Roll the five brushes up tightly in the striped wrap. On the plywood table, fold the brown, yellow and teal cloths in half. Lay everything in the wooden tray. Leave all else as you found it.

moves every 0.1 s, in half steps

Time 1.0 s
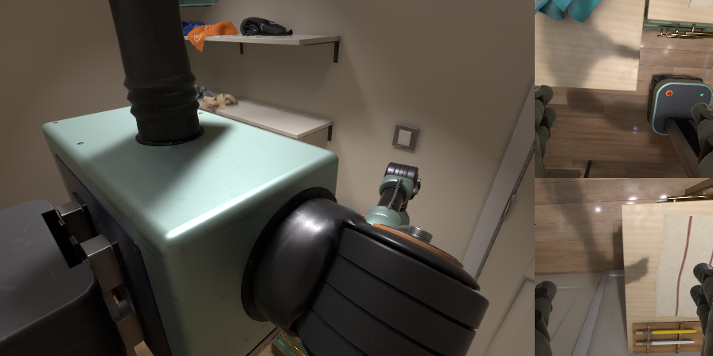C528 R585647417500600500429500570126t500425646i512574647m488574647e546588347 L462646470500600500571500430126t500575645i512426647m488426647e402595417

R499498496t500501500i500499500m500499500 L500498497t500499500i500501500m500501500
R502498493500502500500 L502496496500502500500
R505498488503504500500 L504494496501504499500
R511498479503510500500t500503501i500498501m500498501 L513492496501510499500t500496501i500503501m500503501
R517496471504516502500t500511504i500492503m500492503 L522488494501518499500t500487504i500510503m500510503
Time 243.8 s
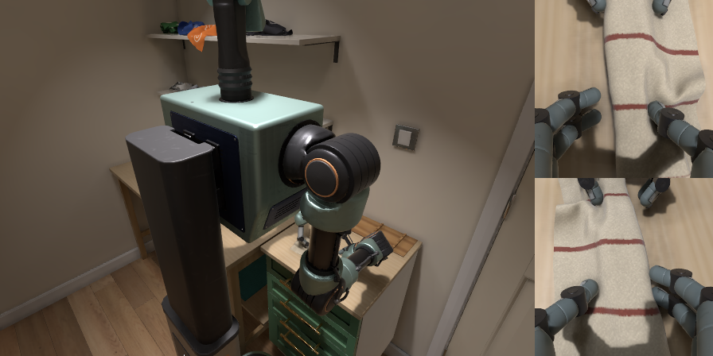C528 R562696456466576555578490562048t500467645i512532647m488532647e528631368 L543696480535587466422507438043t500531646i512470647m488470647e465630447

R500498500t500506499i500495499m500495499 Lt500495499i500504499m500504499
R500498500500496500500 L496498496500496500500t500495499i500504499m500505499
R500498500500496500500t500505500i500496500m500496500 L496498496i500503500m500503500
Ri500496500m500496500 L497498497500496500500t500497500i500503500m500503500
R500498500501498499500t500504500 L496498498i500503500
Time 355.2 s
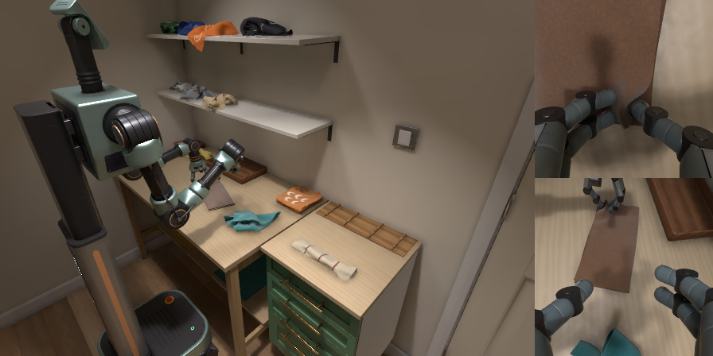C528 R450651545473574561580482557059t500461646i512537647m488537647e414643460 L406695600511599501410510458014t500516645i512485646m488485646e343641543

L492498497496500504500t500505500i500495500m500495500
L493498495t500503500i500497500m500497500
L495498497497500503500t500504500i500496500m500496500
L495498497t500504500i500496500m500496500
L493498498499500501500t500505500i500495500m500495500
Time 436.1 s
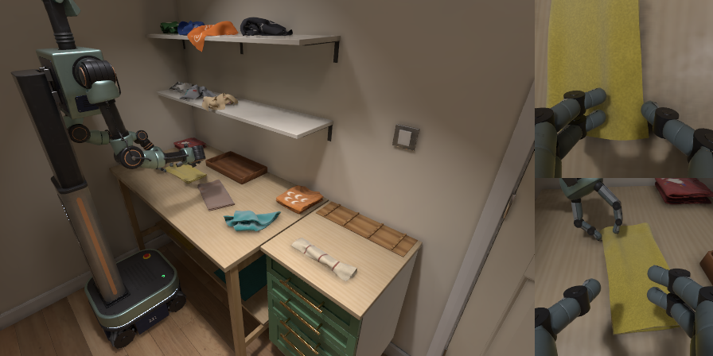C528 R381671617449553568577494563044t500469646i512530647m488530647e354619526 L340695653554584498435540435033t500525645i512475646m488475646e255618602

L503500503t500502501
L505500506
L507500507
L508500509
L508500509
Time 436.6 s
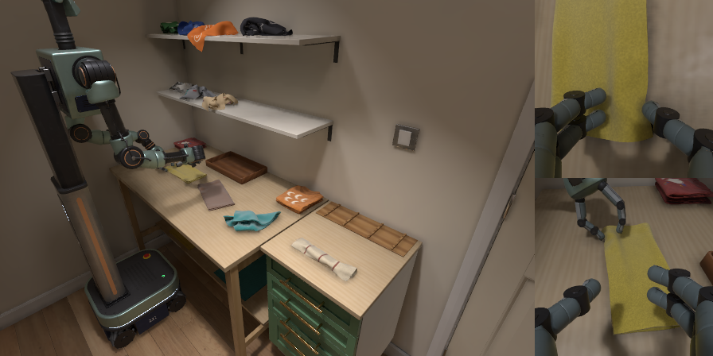C528 R381671617449553568577494563044t500469646i512530647m488530647e354619526 L342694655554584498435540435034t500526645i512475646m488475646e256619604

L508500509
L508500509
L504500507
L502502506
hold
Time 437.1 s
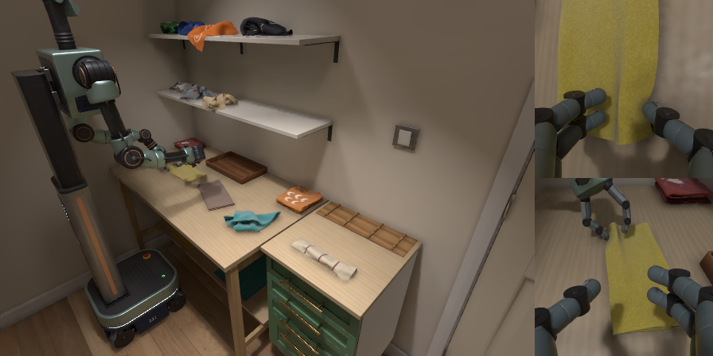C528 R381671617449553568577494563044t500469646i512530647m488530647e354619526 L344694657554584498435540435034t500526646i512475646m488475646e258619606

hold
hold
L500502500500500503500t500500501
L500502500500498506500t500498500i500502500m500502500
L500502500499498511500t500497499
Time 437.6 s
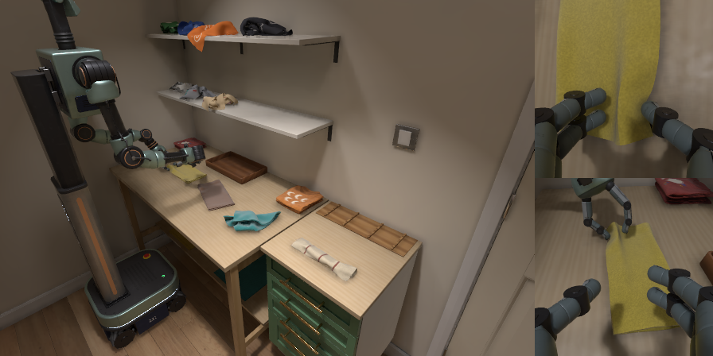C528 R381671617449553568577494563044t500469646i512530647m488530647e354619526 L344695657552586498435538435033t500525646i512476646m488475646e259619606

L499502499499496514500t500494498i500505499m500505499
L500502497499496511500t500492498i500506499m500506499
L499498499501498507500t500495499i500504499m500504499
L497498497504498504500t500494499i500505499m500505499
L496498496t500495499i500504499m500505499
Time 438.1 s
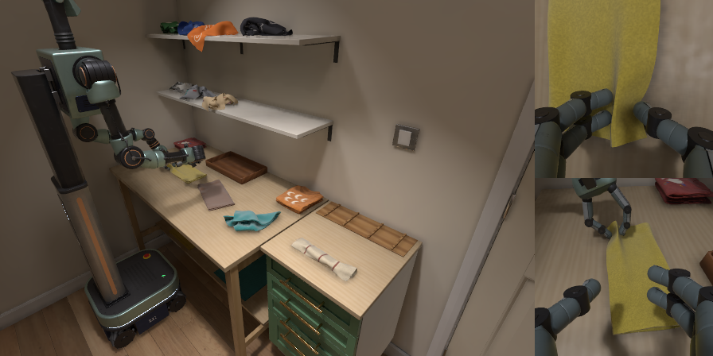C528 R381671618449553568577494563044t500469646i512530647m488530647e354619526 L344695657544590500433533433018t500517644i512482645m488482645e263619605

L496498496503500500500i500504499
L497498497504500499500t500496499i500504499m500504499
L497500497506500498500i500503500m500504500
L496500498506500498500t500497500i500503500
L496498498504500496500m500503500
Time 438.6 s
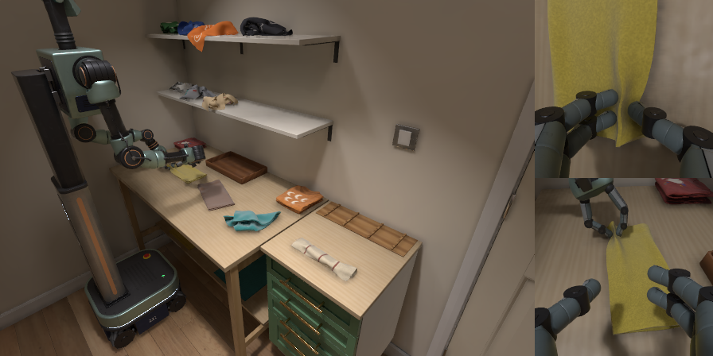C528 R381671617449553568577494563044t500469646i512530647m488530647e354619526 L343695656545589504434536434009t500512643i512487645m488486645e262619602

L499496499506500495500t500497500i500503500m500503499
L499498499506500495500t500497499i500503500m500504499
Lt500497499i500503500
Lt500497499m500504499
hold
Li500502499
L497498500501500499500t500497499
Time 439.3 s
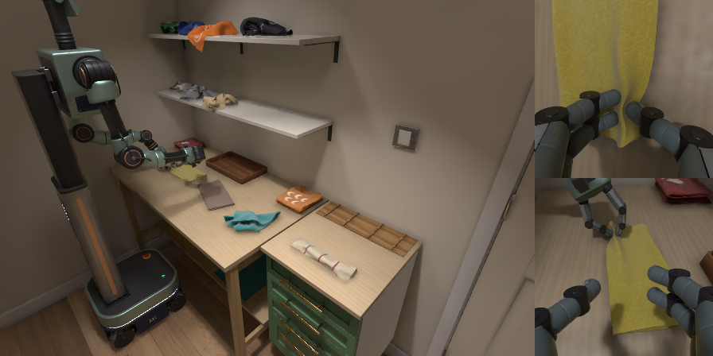C528 R381671618449553568577494563044t500469646i512530647m488530647e354619526 L343695656547588506435540436004t500510643i512489645m488488645e261618601

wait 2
Li500502500
Lt500492497i500506498m500508498
Lt500484492i500513495m500514495
Lt500481490i500515493m500517493
Lt500481489i500515493
Lt500481489m500517492
Lt500481489
hold
L499498499
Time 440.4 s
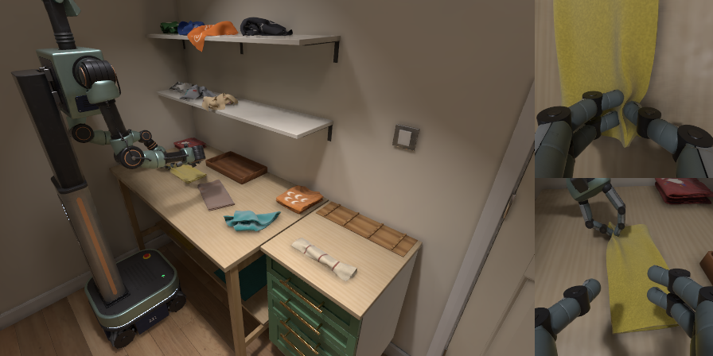C528 R381671617449553568577494563044t500469646i512530647m488530647e354619526 L343695656548588507435541436000t500508643i512492644m488490645e261618600

L500494500
L503488500497502500500
L507480505
L509474508499504501500
L512474508497506503500
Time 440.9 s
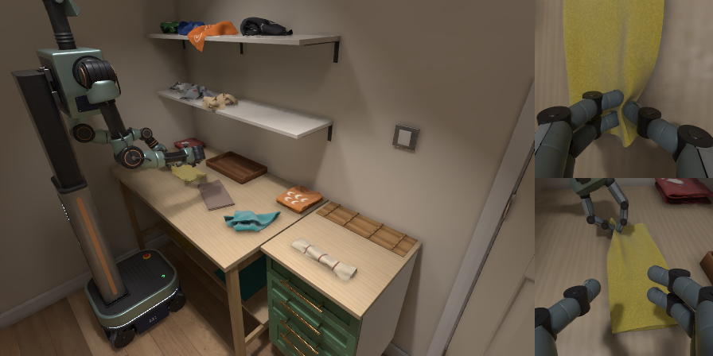C528 R381671617449553568577494563044t500469646i512530647m488530647e354619526 L344692657548588505434540436000t500508643i512492644m488490645e262618601

L514474509497506503500
L515474511498504504500
L515476511498504504500
L516478509498506504500
L518482511498506504500
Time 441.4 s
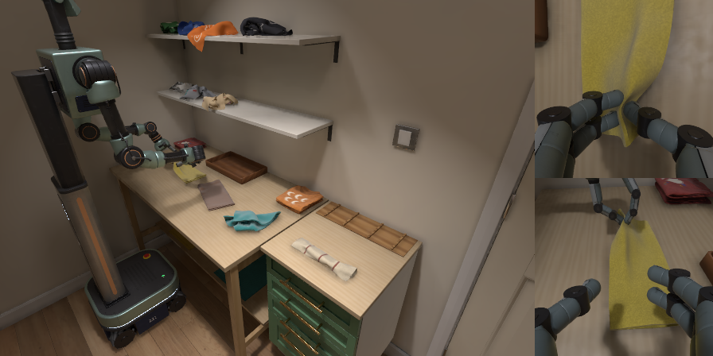C528 R381671618449553568577494563044t500469646i512530647m488530647e354619526 L349685660544590501429536439000t500508643i512492644m488490645e267619605

L520488514498506504500
L520494517498506504500
L520498517498506504500
L518500514498504504500
L512500511500504503500
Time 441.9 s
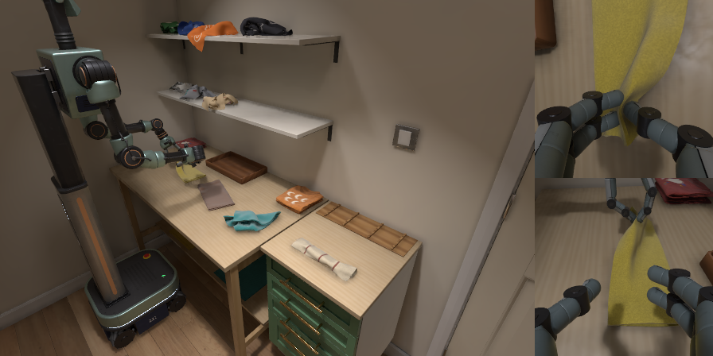C528 R381671618449553568577494563044t500469646i512530647m488530647e354619526 L355684664541591497425532442000t500508643i512492644m488491645e274618612

L505498506
L500498500
hold
hold
hold
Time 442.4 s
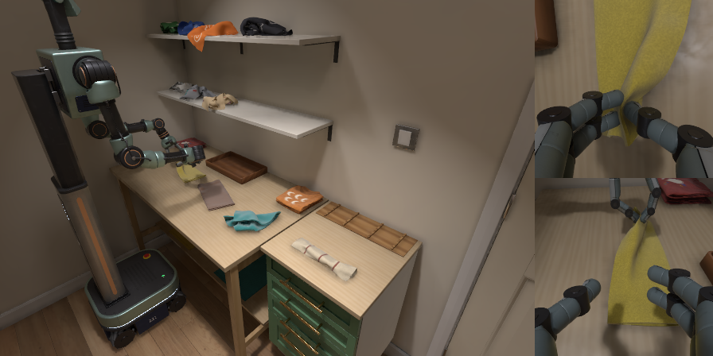C528 R381671617449553568577494563044t500469646i512530647m488530647e354619526 L356684665540592497424531443000t500508643i512492644m488491645e275618613

L495500497
L489500494
L482502489500498497500
L477504483502498496500
L474506483503498497500
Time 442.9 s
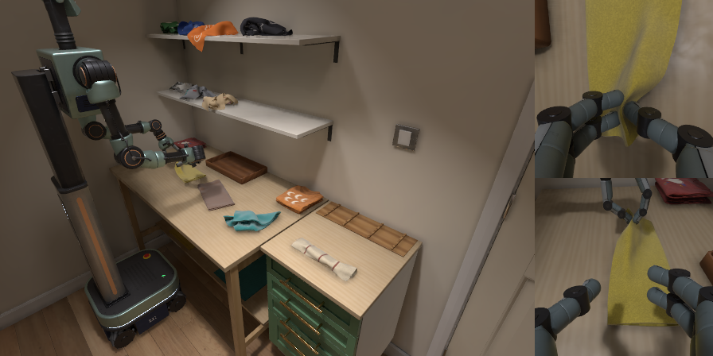C528 R381671618449553568577494563044t500469646i512530647m488530647e354619526 L352685662542591498425533442000t500508643i512492644m488491645e271619610

L475510484503498497500
L478514485503498497500
L480516486503498497500
L480520486504498499500
L482522489504498499500
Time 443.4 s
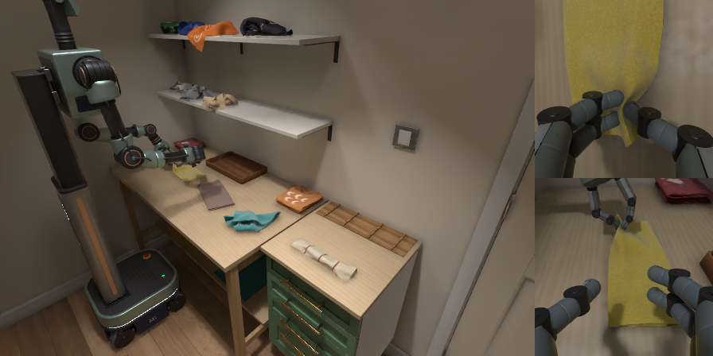C528 R381671618449553568577494563044t500469646i512530647m488530647e354619526 L347690659543590502427536442000t500508643i512492644m488491645e266619605

L486524491507498493500
L488524492510498491500
L492518494509500492500
L495510494505500493500
L496504498
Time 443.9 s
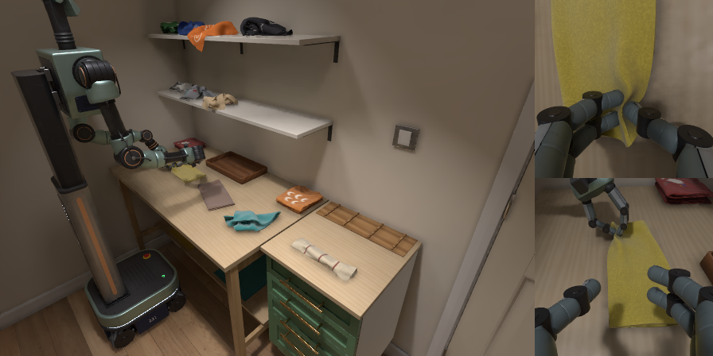C528 R381671617449553568577494563044t500469646i512530647m488530647e354619526 L345695657549587507430544444000t500508643i512492644m488491645e262618601

hold
hold
hold
L499498499497500503500
L499498499495500507500t500482490i500514494m500515493
L497500500492500509500t500484492i500512495m500513494
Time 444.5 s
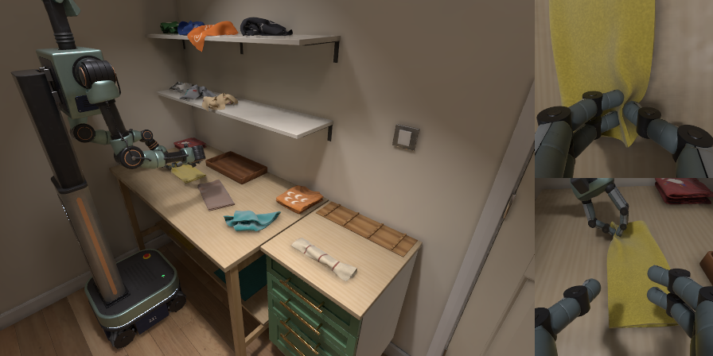C528 R381671617449553568577494563044t500469646i512530647m488530647e354619526 L345695657547588506429542443000t500508643i512492644m488491645e262618602

L497498500490500509500t500485493i500511496m500513495
L496498498488500511500t500490496i500507498m500509497
L495498497489500512500t500501500i500498500m500500499
L496498498489500512500t500508502i500493502m500494501
L496496496490500509500t500509502i500492502m500494501
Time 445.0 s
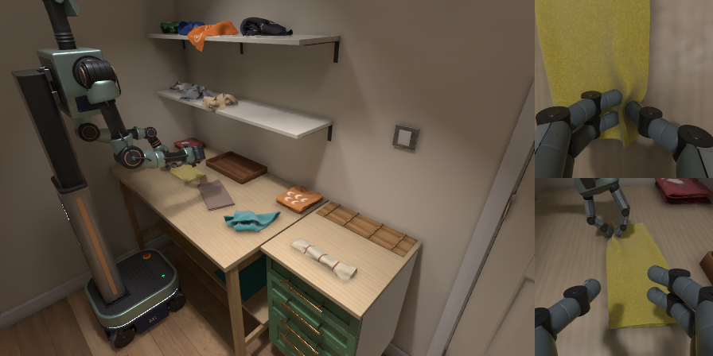C528 R381671618449553568577494563044t500469646i512530647m488530647e354619526 L344695657537593497425528440005t500511644i512489645m488488645e266619606

L496496498493500507500t500512502i500490502m500491502
L495496497494500505500t500506501i500494501m500495501
L495496497496500504500t500506500i500494500m500494500
L495496497497500503500
L495496497497500503500t500505500i500495500m500495500
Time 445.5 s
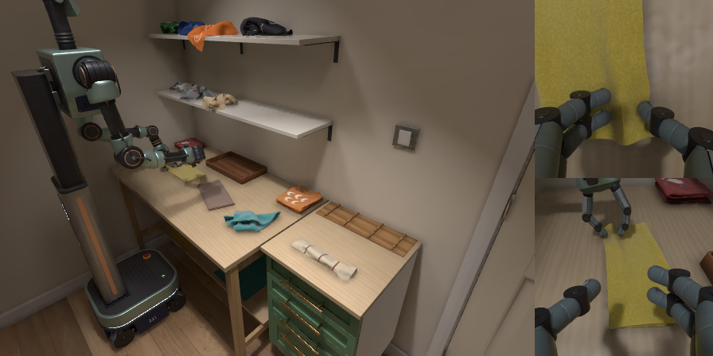C528 R381671618449553568577494563044t500469646i512530647m488530647e354619526 L343694656533594492424521438026t500522646i512479647m488479647e267619608

L495496497t500503500
L495496497499500501500t500505500i500495500m500495500
L493496495t500503500
L493494495t500505500i500495500m500494500
L495494494499500501500t500503500m500496500
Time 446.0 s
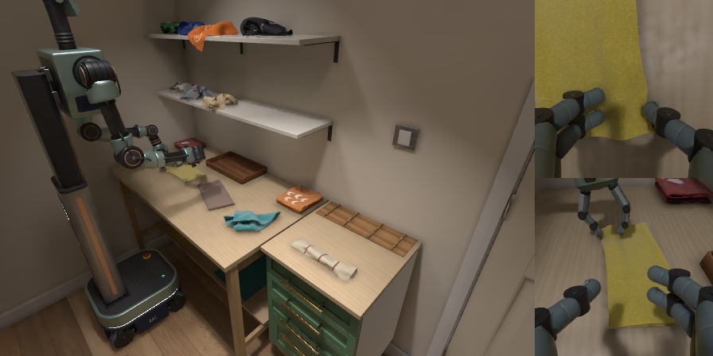C528 R381671617449553568577494563044t500469646i512530647m488530647e354619526 L341693655532594490424519438038t500528646i512473647m488473647e266619607

L495496494t500504500i500496500m500496500
L496496496
hold
Lm500499500
hold
hold
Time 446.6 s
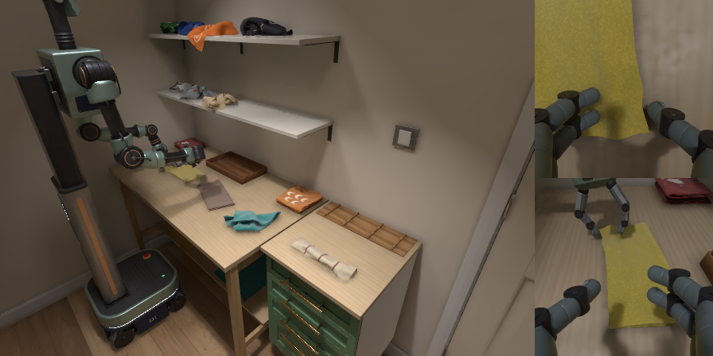C528 R381671618449553568577494563044t500469646i512530647m488530647e354619526 L341693654531594490424518438045t500532646i512469647m488469647e266619607

L496498498503500497500t500499500i500501500m500501500
L495500497505498493500t500497500i500503500m500503500
L493502493503496492500t500496499i500504499m500503499
L493502493503494492500t500497500i500504500m500503500
L493504493503496495500t500498500i500502500m500502500
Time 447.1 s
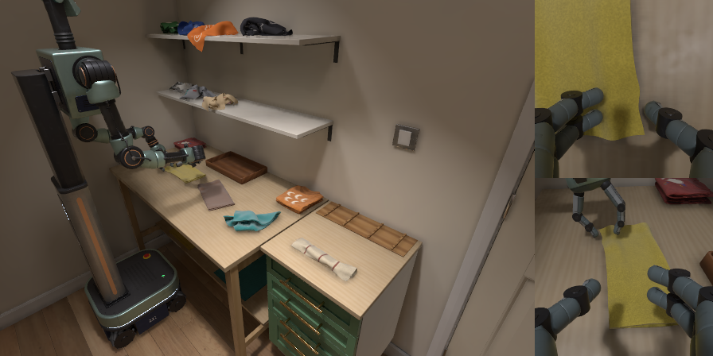C528 R381671617449553568577494563044t500469646i512530647m488530647e354619526 L340694653537593494427524436039t500528645i512473647m488472646e263619604

L496506496502498496500t500495499i500504499m500504499
L499510499499498499500t500499500i500501500m500501500
L500510500t500497499i500503499m500502499
L501504501t500498501i500503501m500502501
L501502501503500497500t500496500i500504500m500504500
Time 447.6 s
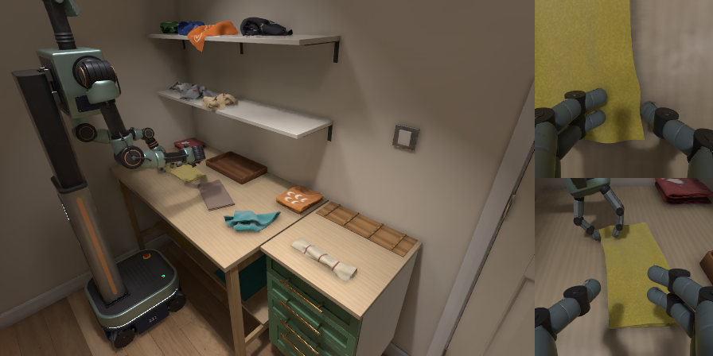C528 R381671618449553568577494563044t500469646i512530647m488530647e354619526 L340695653538592494428525435031t500524645i512477647m488475646e263619604

L501500501506500495500t500497501i500504501m500504501
L501500501509500492500t500496501i500505500m500505500
L501500501510500491500t500496501i500505500m500504500
L501502501510500491500t500496500i500506500m500505500
L501502501508500491500t500495500i500505500m500505500
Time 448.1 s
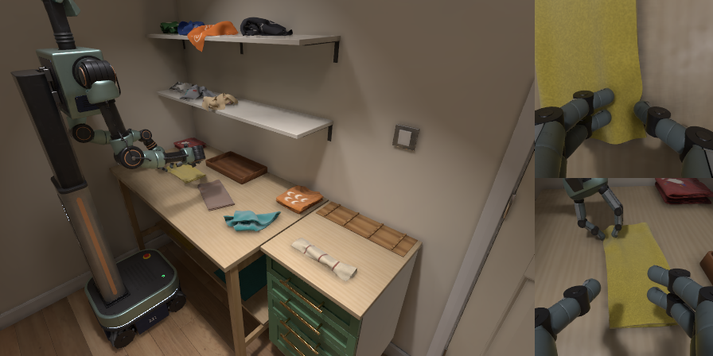C528 R381671617449553568577494563044t500469646i512530647m488530647e354619526 L341695654544590501430535438018t500518645i512484647m488481647e261618601

L501502501506500492500t500495500i500506500m500505500
L503500503503500497500m500505500
L504498504499500501500t500496500i500504500m500506500
L504496504497500503500t500499500i500501500m500503500
L501496501497500503500t500496499i500504499m500503499
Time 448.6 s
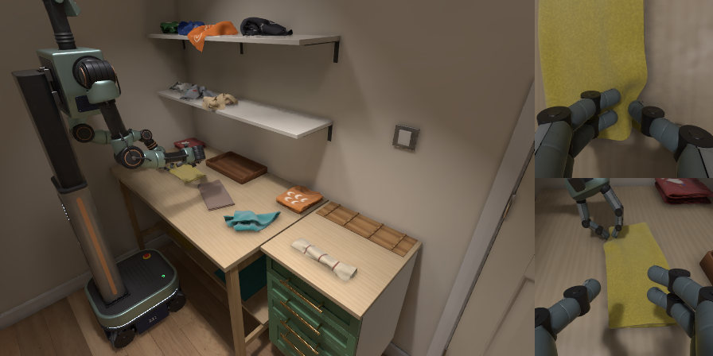C528 R381671618449553568577494563044t500469646i512530647m488530647e354619526 L342695655545589501430536438008t500513645i512489647m488487647e261618602

L499498499497500503500t500493498i500506498m500505498
Lt500491496i500508497m500506497
Lt500493497m500506498
Lt500497499i500503499m500503499
Lt500501501i500500501m500501500
Li500499501m500500501
Lt500502501i500499501m500499501
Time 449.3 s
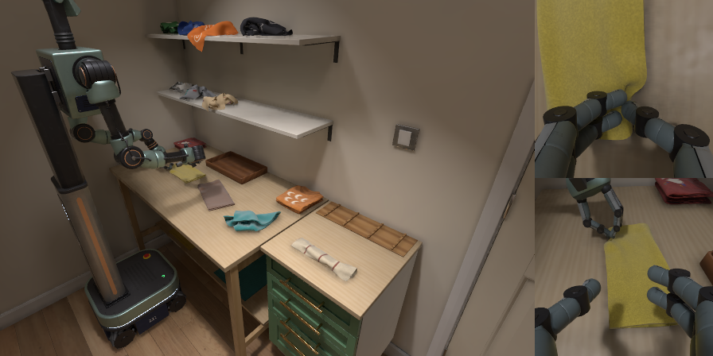C528 R381671617449553568577494563044t500469646i512530647m488530647e354619526 L342695655544590500430534437000t500506643i512495645m488491645e261619602

L499498499497500503500t500504502i500497501m500499501
L497498497494500505500t500508502i500492501m500495501
L495498497493500507500t500508502i500491501m500495501
L495498497494500508500t500509500i500490500m500492500
L495498497495500507500t500506500m500493500
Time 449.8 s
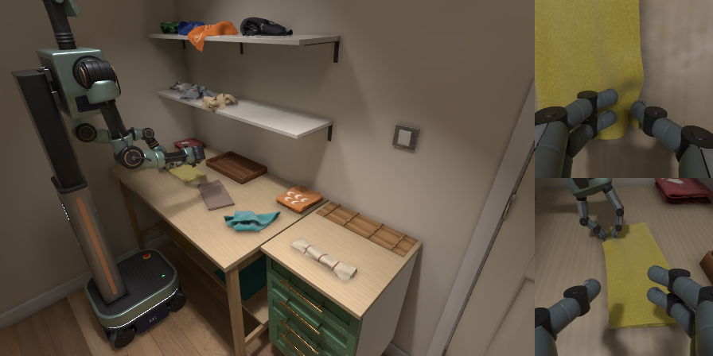C528 R381671618449553568577494563044t500469646i512530647m488530647e354619526 L341695654539592496428527436015t500516645i512485646m488485646e263619604

L496498496494500505500t500506500i500493500m500493500
L496496496494500505500t500504500m500496500
L495496497496500504500t500506500i500494500m500495500
L493496495496500504500t500504500i500496500
L495490497t500504500i500496500m500496500
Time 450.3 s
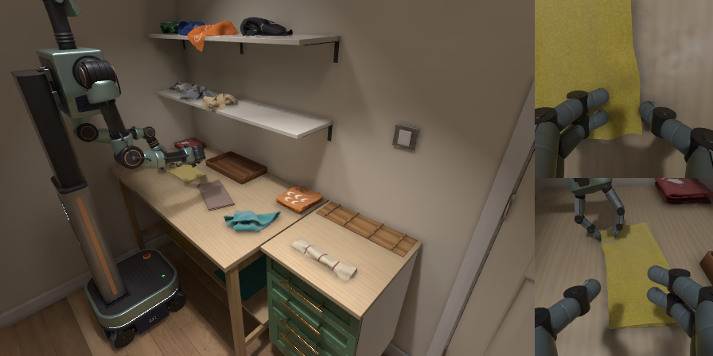C528 R381671618449553568577494563044t500469646i512530647m488530647e354619526 L340695653535593491427521435029t500524645i512477646m488477647e264619605

L494482500497500500500
L491478502496502498500
L488472505498502494500
L490470506499500493500
L490470506499500493500
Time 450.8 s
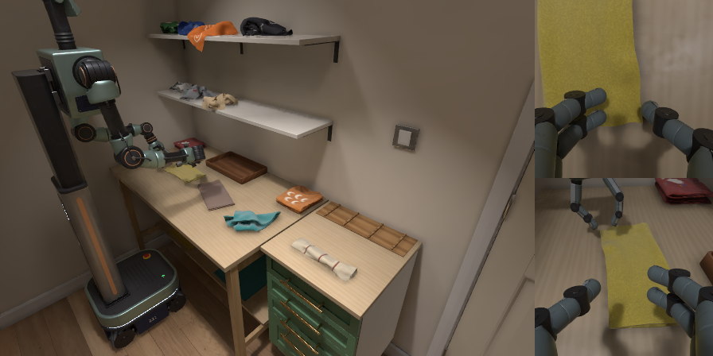C528 R381671618449553568577494563044t500469646i512530647m488530647e354619526 L338688654538592489428523434033t500525645i512476647m488476647e260619605

L490472506499502493500
L493478504499502493500
L496486504
hold
hold
hold
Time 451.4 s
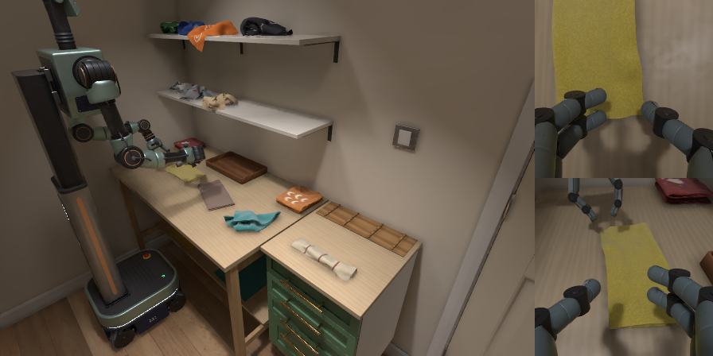C528 R381671618449553568577494563044t500469646i512530647m488530647e354619526 L337684655542590489428525435033t500525645i512476647m488476647e257619607

L500502497t500502500i500499500m500499500
L502506496501500501500t500504500i500496500m500496500
L505510493503498503500t500504500
L507514493504498504500t500504500i500496500m500496500
L509520495504498504500t500504500i500496500m500496500
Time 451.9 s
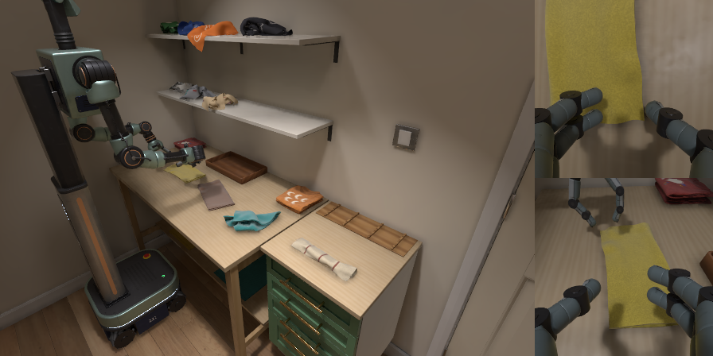C528 R381671618449553568577494563044t500469646i512530647m488530647e354619526 L338687654540591490428524435040t500529645i512472647m488472647e259619605

L510526494502496506500i500496500m500496500
L510532496501496507500
L509534498500498506500t500501500i500499500m500499500
L506526500498500504500t500499500i500501500m500501500
L501514501t500499500
